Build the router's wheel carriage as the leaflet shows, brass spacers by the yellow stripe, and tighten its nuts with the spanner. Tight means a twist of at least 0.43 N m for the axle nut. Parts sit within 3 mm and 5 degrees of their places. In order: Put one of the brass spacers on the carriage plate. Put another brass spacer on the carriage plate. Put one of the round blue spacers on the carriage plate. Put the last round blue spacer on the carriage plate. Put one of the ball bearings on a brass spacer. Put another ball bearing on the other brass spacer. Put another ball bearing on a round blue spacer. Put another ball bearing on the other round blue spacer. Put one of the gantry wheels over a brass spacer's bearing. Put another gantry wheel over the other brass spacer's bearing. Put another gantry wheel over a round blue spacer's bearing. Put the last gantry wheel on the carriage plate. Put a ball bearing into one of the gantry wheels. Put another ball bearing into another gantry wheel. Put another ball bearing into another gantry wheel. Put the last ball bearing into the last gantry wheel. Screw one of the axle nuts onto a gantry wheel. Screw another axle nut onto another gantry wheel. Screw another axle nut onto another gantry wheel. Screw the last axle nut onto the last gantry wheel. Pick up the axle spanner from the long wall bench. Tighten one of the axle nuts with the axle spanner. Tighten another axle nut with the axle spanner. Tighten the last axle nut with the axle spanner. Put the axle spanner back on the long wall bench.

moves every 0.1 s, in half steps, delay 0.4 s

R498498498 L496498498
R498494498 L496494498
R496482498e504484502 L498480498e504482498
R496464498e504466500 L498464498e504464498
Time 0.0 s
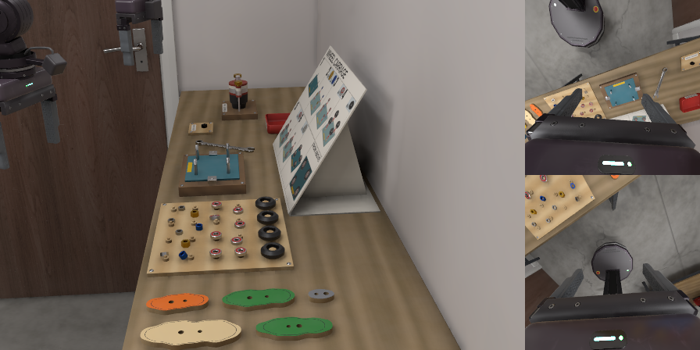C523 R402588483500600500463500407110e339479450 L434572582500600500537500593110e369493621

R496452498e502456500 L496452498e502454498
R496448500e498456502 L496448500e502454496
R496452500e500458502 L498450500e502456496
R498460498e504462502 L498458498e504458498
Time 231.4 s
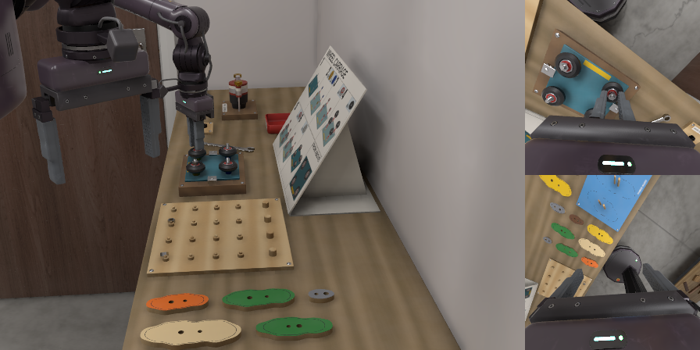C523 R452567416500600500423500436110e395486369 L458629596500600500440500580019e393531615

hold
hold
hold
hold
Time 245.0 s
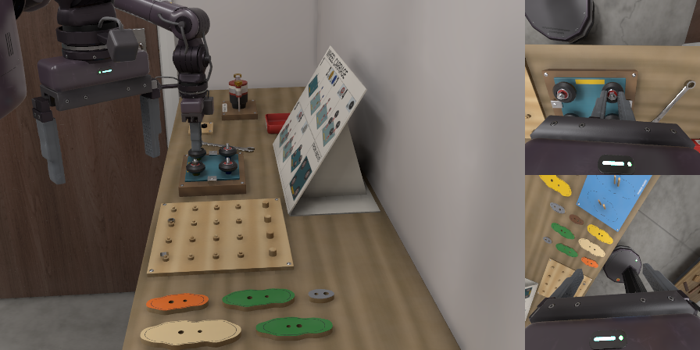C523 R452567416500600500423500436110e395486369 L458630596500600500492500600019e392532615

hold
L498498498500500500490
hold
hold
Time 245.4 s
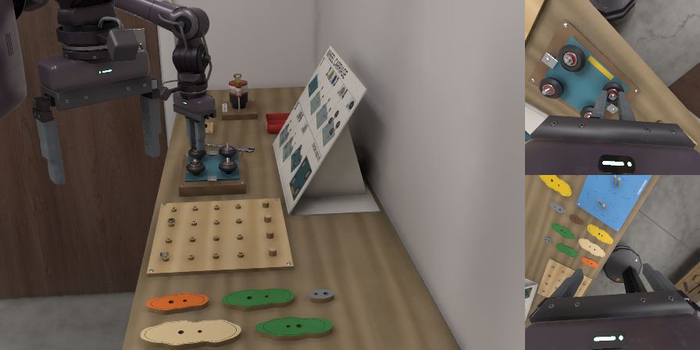C523 R452567416500600500423500436110e395486369 L458630596500600500433500574019e392532615

hold
hold
hold
hold
hold
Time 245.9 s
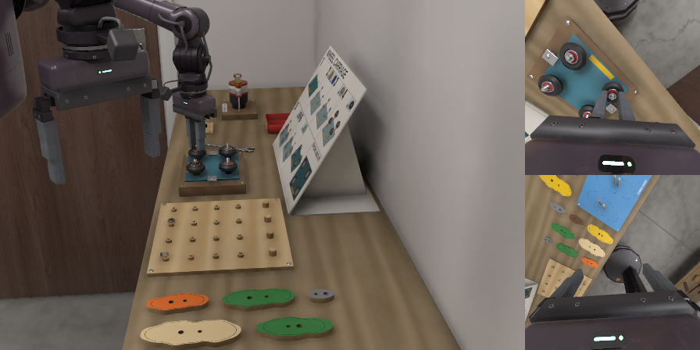C523 R452567416500600500423500436110e395486369 L458630596500600500431500573013e392532615

L498498498500544500500
L498498498500586500500
L498498498500600500500
L496498498500600500500
L496498498500600500500
L496498498500600500500
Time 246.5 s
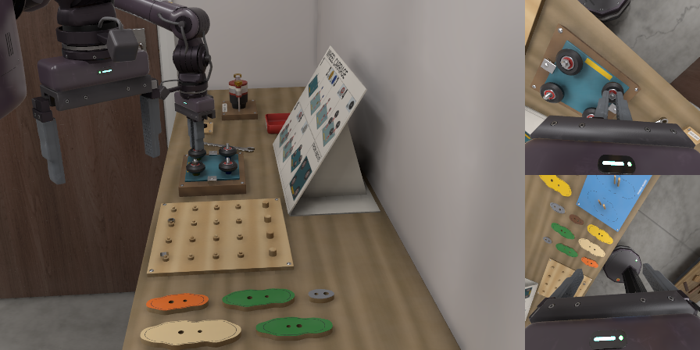C523 R452567416500600500423500436110e395486369 L458630596500600500450500586012e392532615

L496498500500600500500
L496498500500600500500
L498498500500602500500
L498498500500602500500
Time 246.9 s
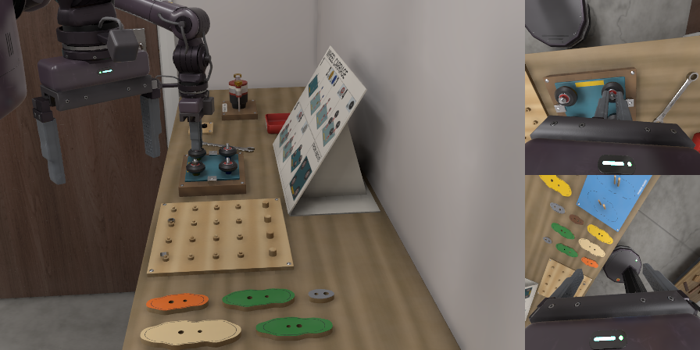C523 R452567416500600500423500436110e395486369 L458630596500600500522500597012e392532615

L498498500500600498500
L498498500502600498500
L498498500502600500500
L498498500500600500500
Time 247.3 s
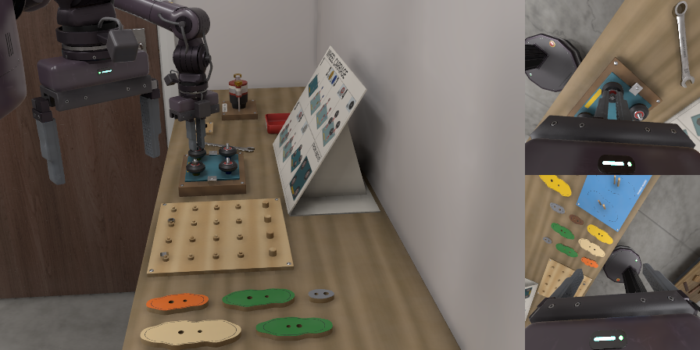C523 R452567416500600500423500436110e395486369 L458630596500600500584500555012e392532615

L498498500500600500500
L498498500500600500500
L498498500500600500500
L498498500500602498500
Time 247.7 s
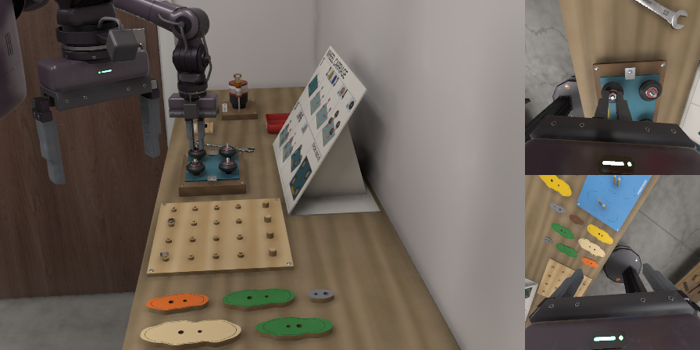C523 R452567416500600500423500436110e395486369 L458630596500600500598500482012e392532615

L500498500502602498500
L500498500502600500500
L500498500500600500500
L500498500500600500500
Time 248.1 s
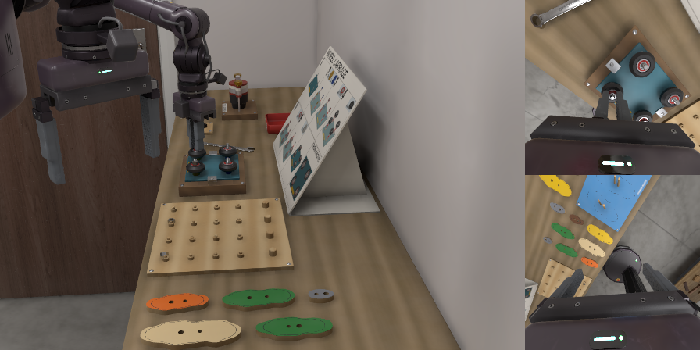C523 R452567416500600500423500436110e395486369 L458630596500600500559500419012e392532615

L500498500500600498500
L500498498500594498507
L500498498500558500500
L500498498500520500500
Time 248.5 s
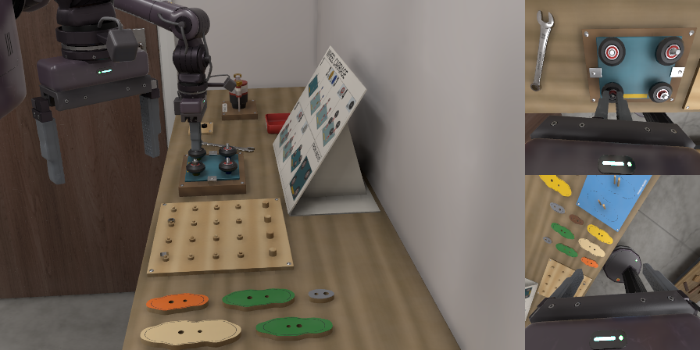C523 R452567416500600500423500436110e395486369 L458630596500600500486500401012e392532615

hold
hold
hold
hold
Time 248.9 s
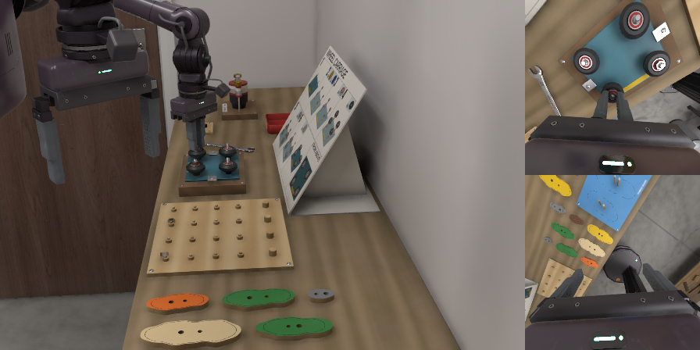C523 R452567416500600500423500436110e395486369 L458630596500600500437500422019e392532615

hold
L496498498
hold
hold
L496498500
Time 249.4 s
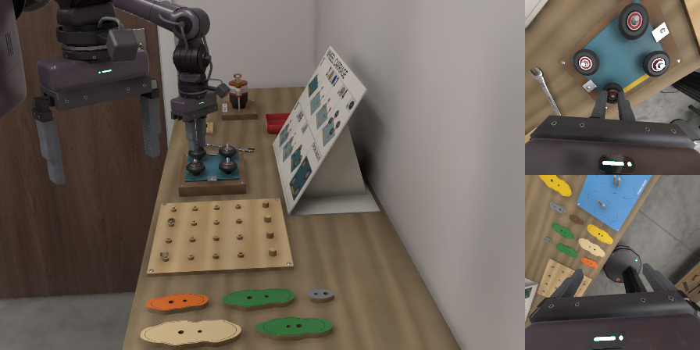C523 R452567416500600500423500436110e395486369 L458630596500600500437500422019e392532615

hold
L496496498
L497480492500496500500
L497464484500488500500
L493464454500466500500
L488474419500442500500
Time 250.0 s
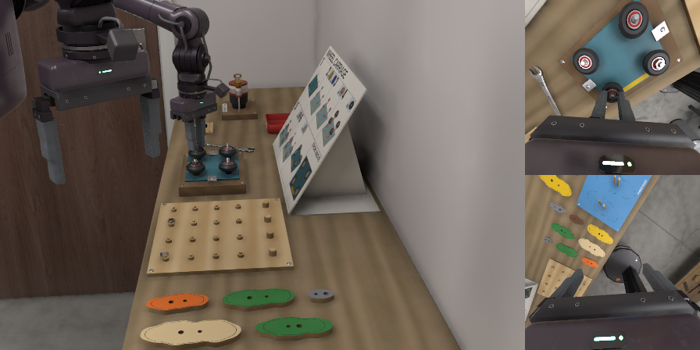C523 R452567416500600500423500436110e395486369 L457630596500600500437500422019e392532615

L489484395500426500500
L488492387500418500500e537556487
L489498397500426500500e547542485
L490498412500438500500e551520484
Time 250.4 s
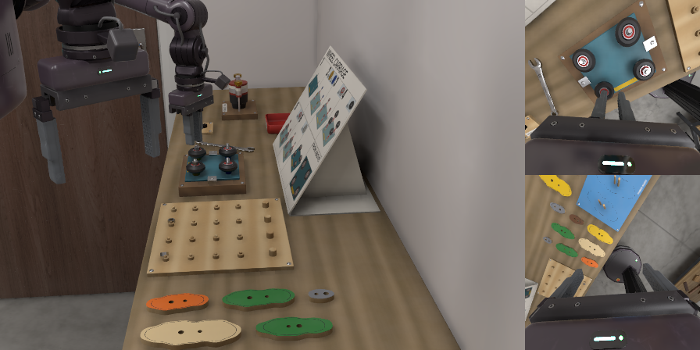C523 R452567416500600500423500436110e395486369 L457624589500600500453500412019e392530615

L490498420500440500500e555504484
L488500409500432500500e570502475
L487500395500422500500e586500466
L486504387500416500500e599500451
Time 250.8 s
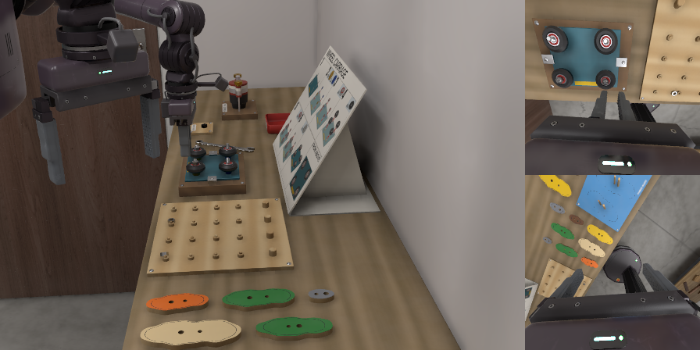C523 R452567416500600500423500436110e395486369 L455622566500600500506500400019e399539613

L488512389500416500500e602498439
L487530405500422500500e590498438
L489546431500432500500e568498445
L493550460498450500500e543498459
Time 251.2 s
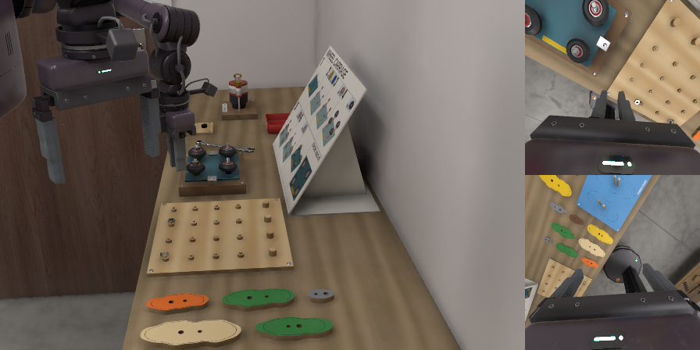C523 R452567416500600500423500436110e395485369 L452622545500600500556500417019e414540608

L495544484498468500500e524498474
L498526496498484500500e509502489
L498508500e502500498
hold
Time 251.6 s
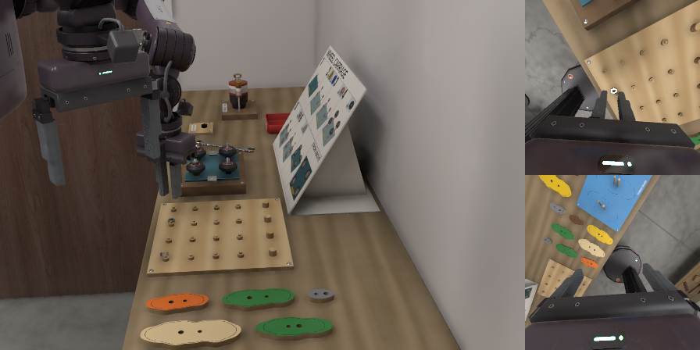C523 R452567415500600500423500436110e395486369 L451630527500600501591500458019e433540595

hold
hold
hold
hold
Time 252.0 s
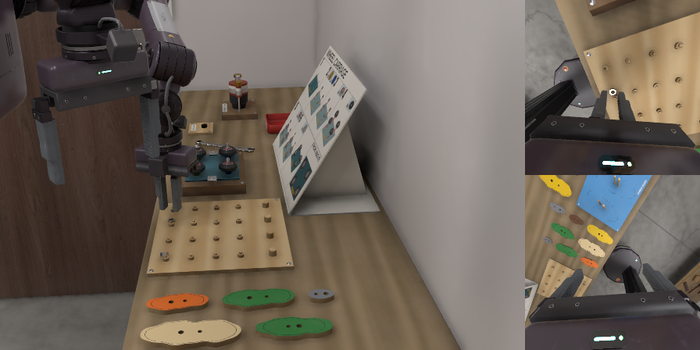C523 R452567416500600500423500436110e395486369 L450635526500600500595500468019e436539592

L500500502
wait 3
L498514500
L498528500
L496530500
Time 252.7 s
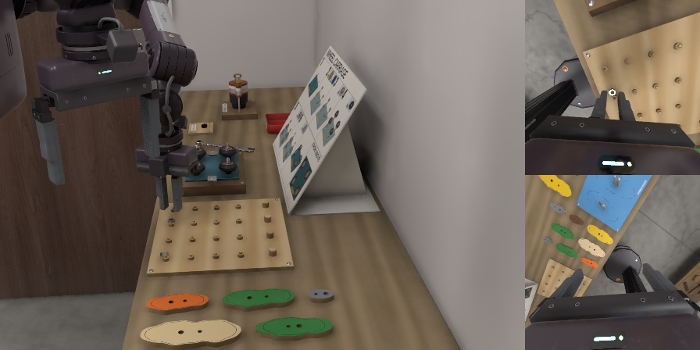C523 R452567416500600500423500436110e395486369 L451635526500600500595500468019e436539593

L498524500
L498514502
hold
L498498500
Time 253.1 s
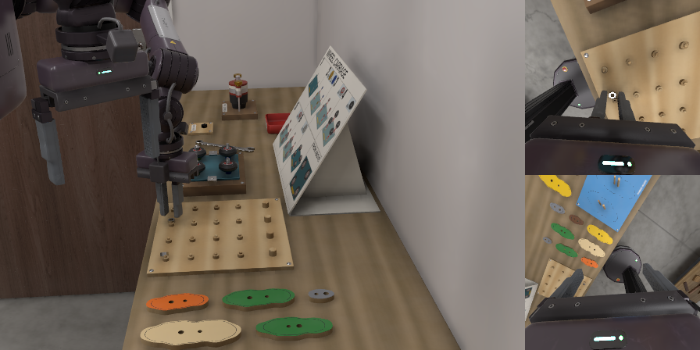C523 R452567415500600500423500436110e395486369 L451639526500600500595500468019e436541592

L498498500500500500488
hold
hold
hold
hold
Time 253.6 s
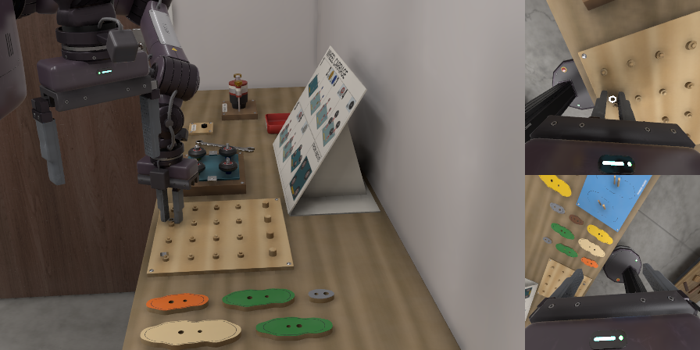C523 R452567415500600500423500436110e395486369 L451642526500600500595500468019e436542592

hold
hold
L498498500500500498504
hold
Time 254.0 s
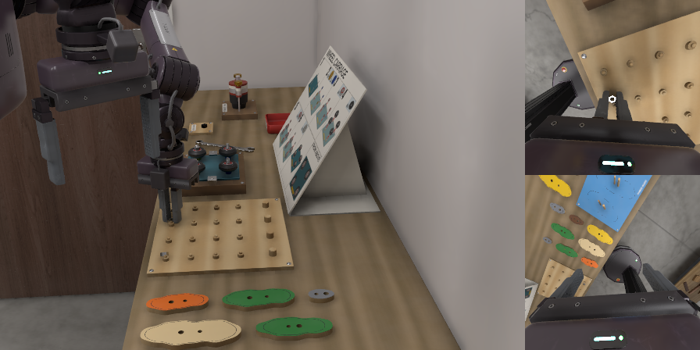C523 R452567415500600500423500436110e395486369 L451642526500600500595500468012e436542592

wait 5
L498474500500496500500
L500448502500490500500
L505428514500462500500e493460517
L512420529500434502500e490434523
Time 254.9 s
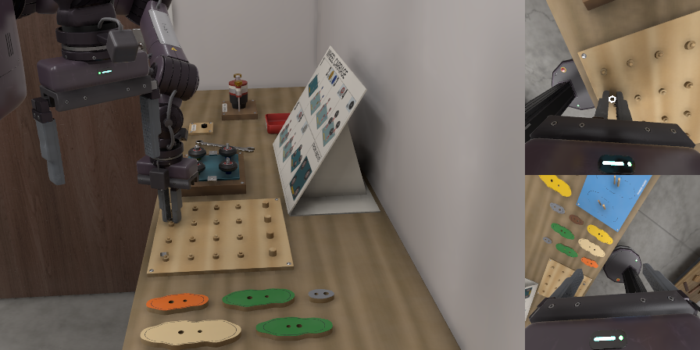C523 R452567415500600500423500436110e395486369 L451642526501600500595499468012e436542592

L526430552500420502500e474436532
L537450574500416500500e457460539
L544472587500414500500
L546488591500416500500
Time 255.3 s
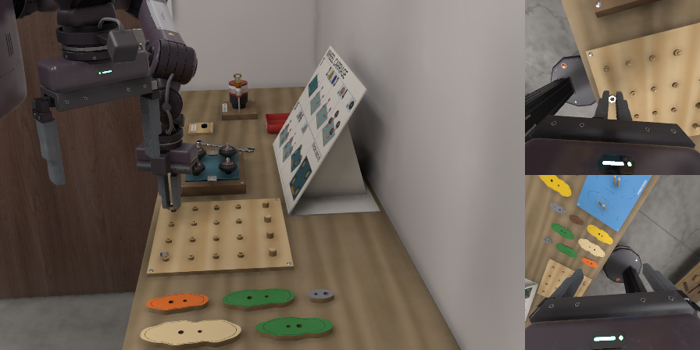C523 R452567415500600500423500436110e395486369 L451632527501600500598499481012e434537594

L547496593500416500500
L546500591500416500500
L546502587502418500500
L542504581502424500500
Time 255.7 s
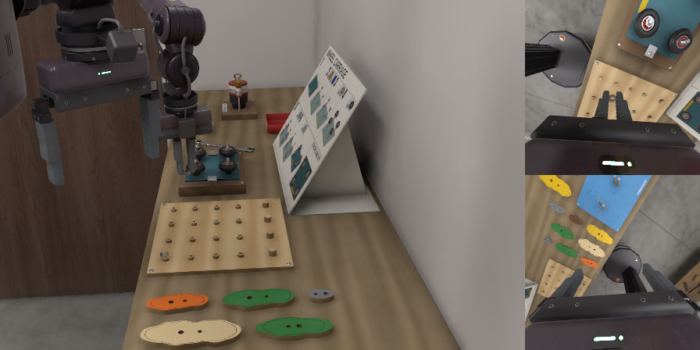C523 R452567415500600500423500436110e395486369 L459621541500600500591500542012e425528603

L535508568500436500500
L526512552500450498500
L514516531502470498500
L505516512502488500500e510498495
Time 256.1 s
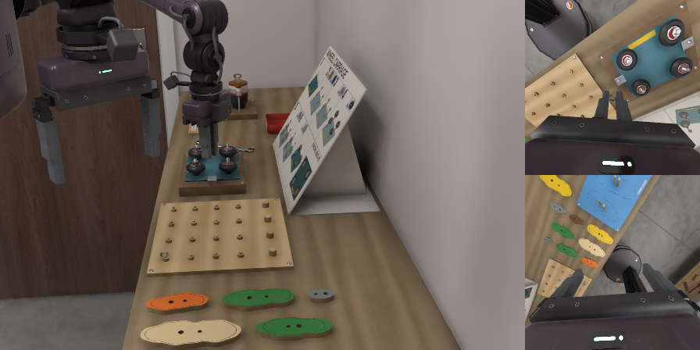C523 R452567416500600500423500436110e395486369 L470621562500600500547500588012e417529607

L500510502
hold
hold
hold
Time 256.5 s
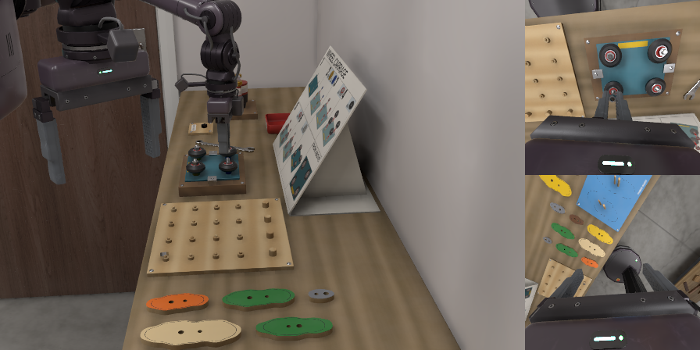C523 R452567416500600500423500436110e395486369 L476624574500600500511500599012e416530608

hold
hold
L496502498
L496506498
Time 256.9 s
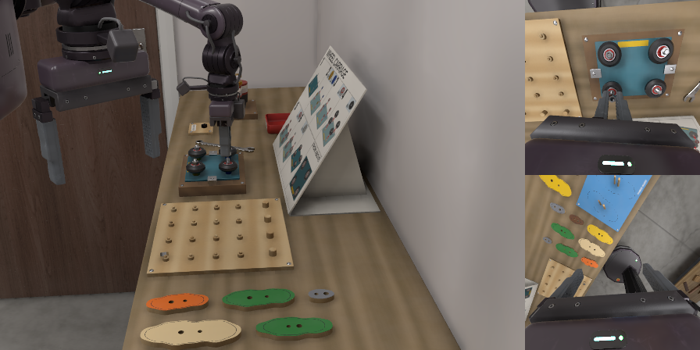C523 R452567416500600500423500436110e395486369 L476625574500600500509500600012e417529608

L498510498
L498510498
L498508498
L498508500
hold
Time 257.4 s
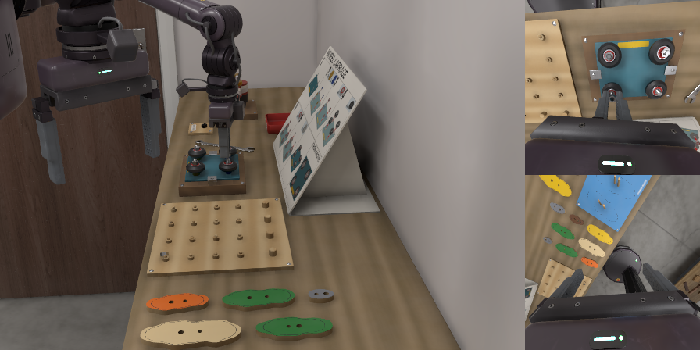C523 R452567416500600500423500436110e395486369 L476626574500600500510500600012e417530608

hold
L498498500
hold
L498498500500506500500
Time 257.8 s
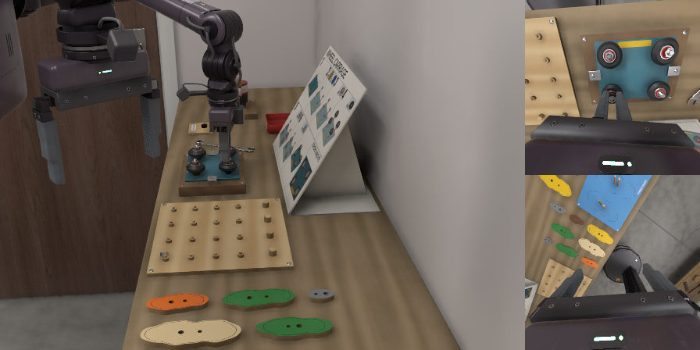C523 R452567416500600500423500436110e395486369 L476629574500600500510500600012e417530608

L498498502500542500500
L498498502500582500500
L500498504500598500500
L500498504500602500500e506488498
L500498502500602500500
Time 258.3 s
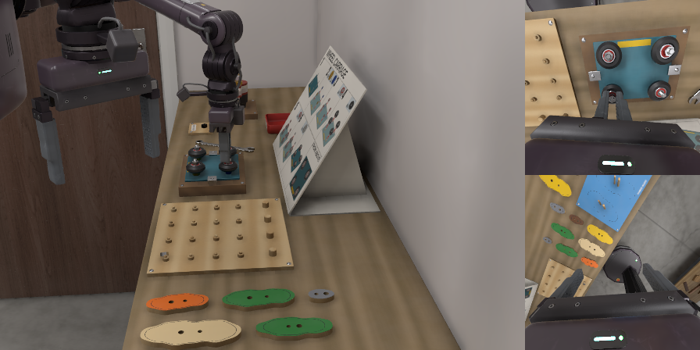C523 R452567416500600500423500436110e395486369 L476629574500600500516500599012e417530607

L500498502500602500500
L502498502500602500500
L502498500500602498500
L502498500500602498500e510490497
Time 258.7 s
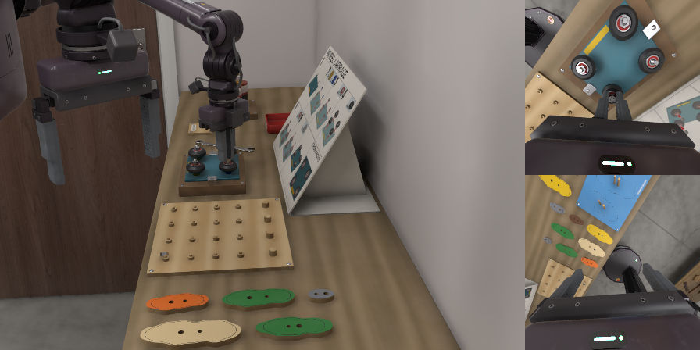C523 R452567416500600500423500436110e395486369 L477629575500600500578500562012e417529607

L502498498500602500500
L502498498502602500500
L500498498500602500500
L500498498500602500500
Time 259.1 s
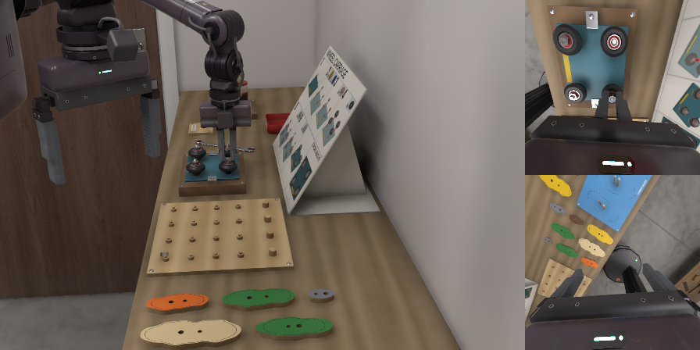C523 R452567416500600500423500436110e395486369 L477629575500600500599500490012e418528607

L500498496500602498500e510486493
L498498496500602498500
L498498496500602500500
L498498496500602500500
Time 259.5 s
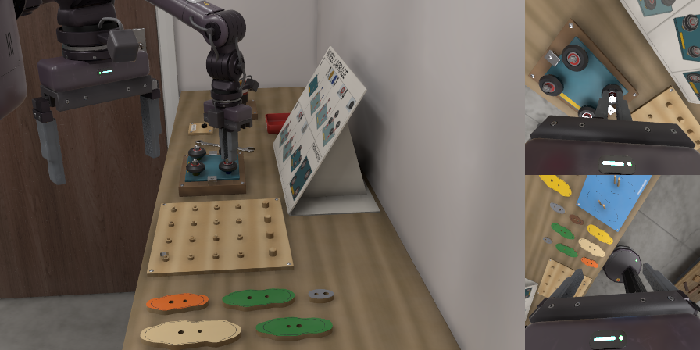C523 R452567416500600500423500436110e395486369 L478629574500600500564500423012e420527606

L496498496500602500500
L496498496500602500500
L496498496500602500500
L494498496500602500500
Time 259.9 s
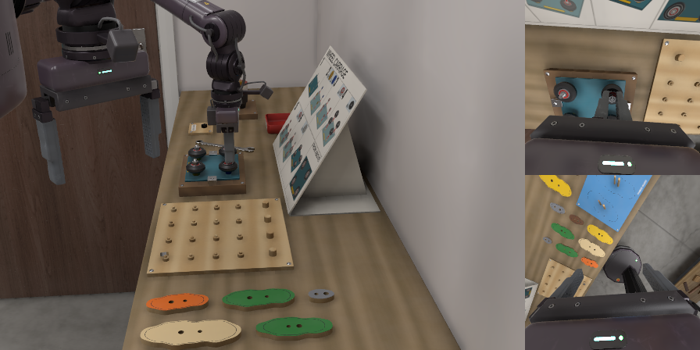C523 R452567416500600500423500436110e395485369 L479629574500600500492500400012e421524605

L494498498500602500500e498508502
L494498498500602500500
L494498498502594500510
L494498500500560500507
